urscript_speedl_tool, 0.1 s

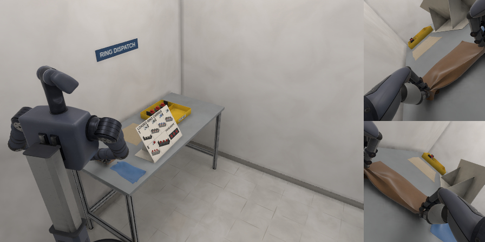R -568 1212 1457, 10 98 20, 45 -22 87, 0, tips 14 41 125, 21 53 126, 3 52 125, -13 47 121, -27 49 109. L -742 1212 1570, 14 98 17, -61 22 -76, 0, tips 14 -39 125, 21 -51 126, 4 -50 125, -13 -47 122, -28 -49 109. Base. Camera 1246, 0 51 86, 100 0 0

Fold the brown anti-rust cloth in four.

speedl(in_tool([0.010, -0.065, 0.003, -0.03, 0.03, 0.01]), a=5) # right
rq_move(255) # right
set_thumb([0.000, 0.000, 0.000]) # right
set_index([0.000, 0.000, 0.000]) # right
set_middle([0.000, 0.000, 0.000]) # right
set_ring([0.000, 0.000, 0.000]) # right
set_little([0.000, 0.000, 0.000]) # right
speedl(in_tool([0.011, 0.064, 0.002, 0.06, 0.00, 0.00]), a=5) # left
rq_move(255) # left
set_thumb([0.000, 0.000, 0.000]) # left
set_index([0.000, 0.000, 0.000]) # left
set_middle([0.000, 0.000, 0.000]) # left
set_ring([0.000, 0.000, 0.000]) # left
set_little([0.000, 0.000, 0.000]) # left
set_base([0.000, 0.000, 0.00])
